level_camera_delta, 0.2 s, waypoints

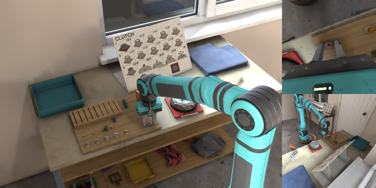R 11 1076 1058, 0 100 0, -96 0 -29, 36. Camera 1103, -2 65 76, 100 2 0

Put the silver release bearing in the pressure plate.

R500500500500500500464
